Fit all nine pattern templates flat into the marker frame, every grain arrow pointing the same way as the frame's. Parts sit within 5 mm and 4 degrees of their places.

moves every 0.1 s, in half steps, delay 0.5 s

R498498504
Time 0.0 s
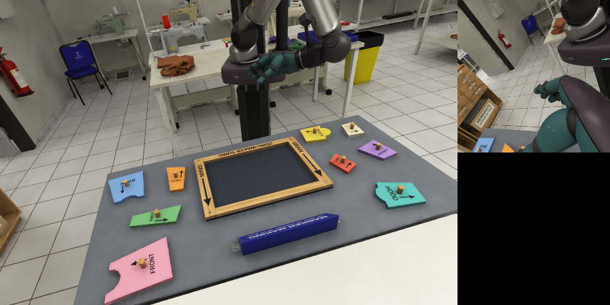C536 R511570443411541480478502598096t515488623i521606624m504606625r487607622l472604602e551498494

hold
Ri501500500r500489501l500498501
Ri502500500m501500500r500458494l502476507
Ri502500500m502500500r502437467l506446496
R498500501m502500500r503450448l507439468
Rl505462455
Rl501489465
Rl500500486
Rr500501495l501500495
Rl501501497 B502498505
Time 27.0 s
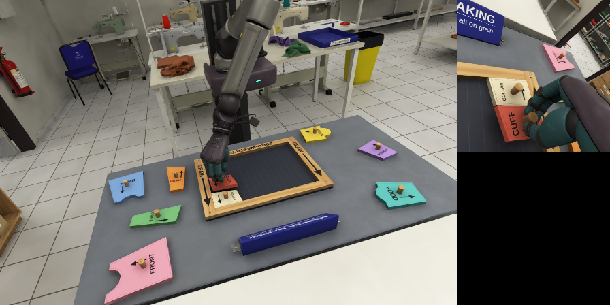C536 R476635402494600492458491410006t515537624i524559625m506557625r490543556l478542551e528512455

R494514494
R493510492
R493506492
R495506496
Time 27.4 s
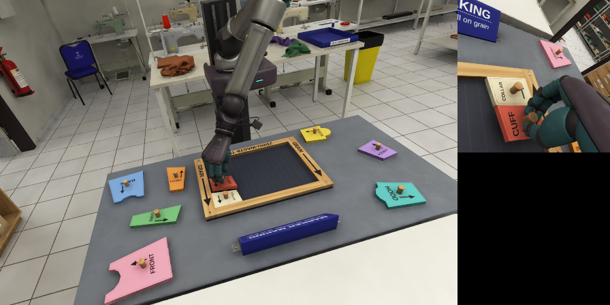C536 R476636402492599494453491412006t515537624i524559625m506557625r490543556l478542551e532514455

hold
Rt502507498m500499500
hold
hold
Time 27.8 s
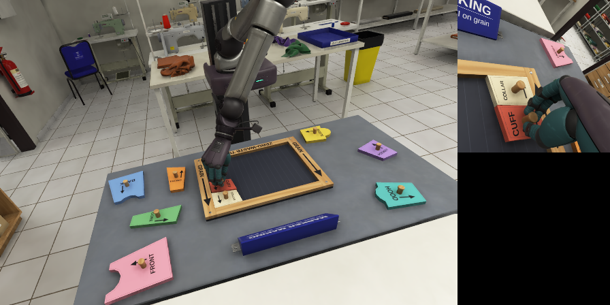C536 R475639401492599494453491412006t515537624i524559625m506557625r490543556l478542551e532516453

Rt501504499i499498500
R497498499t499500500i500499500m500500499
R497496499t500498500i500502500m500502500
R500492500t500496500i500505500m500505500
R505468501500498500500t500494499i500508500m500509500r500499502l500499501
R516442500499492498500t500494499i500504500r500500504l501497503
R547432497493478488500t500496500i500502500r500498505l500499503
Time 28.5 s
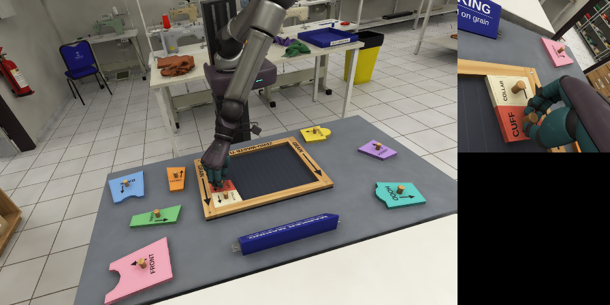C536 R475639400492599494453491412007t515535624i524559625m506556625r490543556l478542551e531517453

R577438493485460479500m500502501r500499503l501499505
R599460489477450470500r500500502l500499504e432448508
R607480487472446465500r500500502l501499504
R622494485477442470500i500501501l500500502
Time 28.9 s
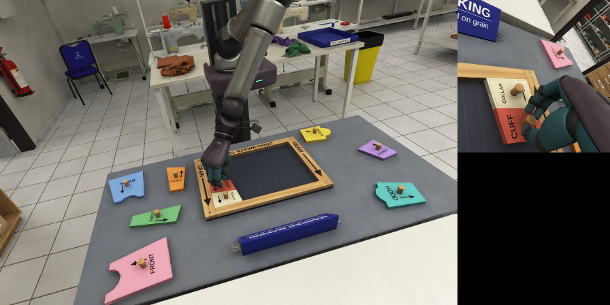C536 R476634400492599494454491412021t515529624i524565625m506564625r490542558l478541553e530512456

R633500485482436478500r500500502l500500502
R646500482487434489500r500500502l500500501
R652500480487432498500e522518494
R655500478488432503500e531520497
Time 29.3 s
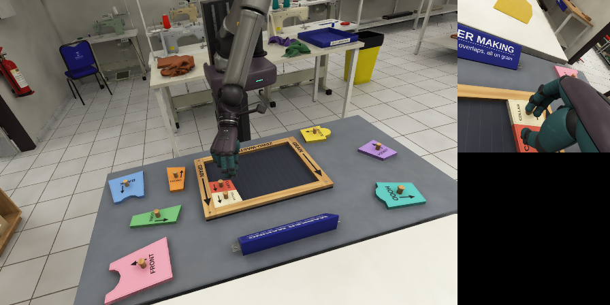C536 R492626397509598482477485404024t515527624i524565625m506566625r490542562l479539558e520502459

R654498477489434505500r500499501e530522496
R651500479488434503500e525524492
R650498477488434503500r500499501e526530489
R651500479487434501500e528536485
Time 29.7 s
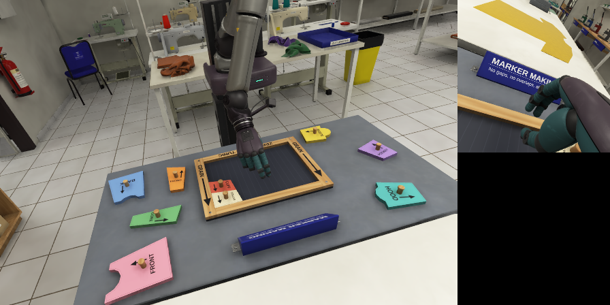C536 R517626393525595480513476404024t515527624i524566626m506566626r490541565l478539560e519504456

R653498478485436502500e530542484
R651498479485436502500e532548483
R650498477484436505500e538556486
R646496479489438516500e552556497
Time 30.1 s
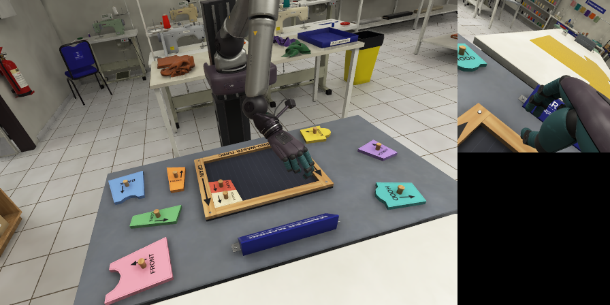C536 R544626388529594484551471419024t515527624i524566626m506566626r490540566l478539560e524508455

R642498479492442529500e568562508
R636504481495446538500
R627514482497448542500
R600528484498458532500
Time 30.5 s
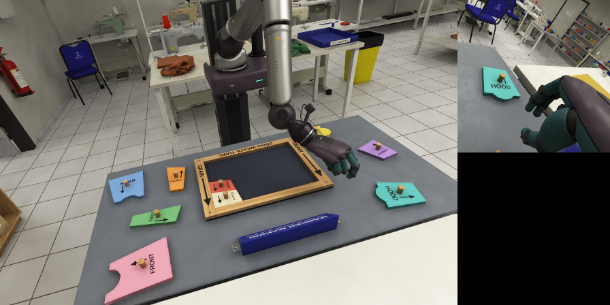C536 R572626384533594488579466448024t515527624i524566626m506566626r490540566l478539560e530516452

R569536491498470520500
R535528495
hold
hold
